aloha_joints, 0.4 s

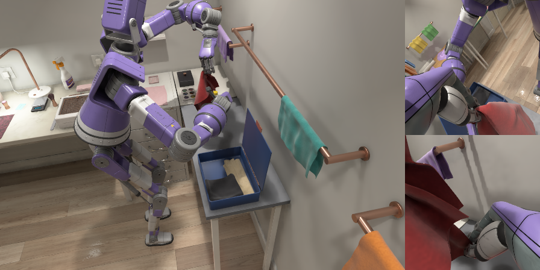R joints 74 47 -71 109 92 -32 31, 430 23 959, -39 69 -61, 87 49 0, 0, tips 16 37 125, 22 50 126, 4 48 126, -12 47 122. L joints 125 37 -87 105 127 -69 -49, 398 3 1137, 8 -3 -100, 41 91 0, 0, tips 15 -37 126, 22 -50 126, 4 -49 126, -12 -47 122. Torso joints 460. Base. Camera 232 -1134 1757, 8 75 -65, 99 -16 -6
[2.188, 0.641, -1.512, 1.841, 2.209, -1.198, -0.854, 0.00, 0.015, -0.037, 0.126, 0.022, -0.050, 0.126, 0.004, -0.049, 0.126, -0.012, -0.047, 0.122, 1.292, 0.815, -1.238, 1.898, 1.606, -0.566, 0.534, 0.00, 0.016, 0.037, 0.125, 0.022, 0.050, 0.126, 0.004, 0.048, 0.126, -0.012, 0.047, 0.122, 0.460, 0.000, 0.000, 0.000]

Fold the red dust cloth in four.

[2.188, 0.641, -1.512, 1.841, 2.209, -1.199, -0.854, 0.00, 0.016, -0.050, 0.122, 0.021, -0.041, 0.123, 0.004, -0.044, 0.124, -0.012, -0.047, 0.122, 1.291, 0.812, -1.240, 1.897, 1.602, -0.564, 0.536, 0.00, 0.016, 0.050, 0.122, 0.021, 0.042, 0.123, 0.004, 0.044, 0.124, -0.012, 0.047, 0.122, 0.460, 0.000, 0.000, 0.000]
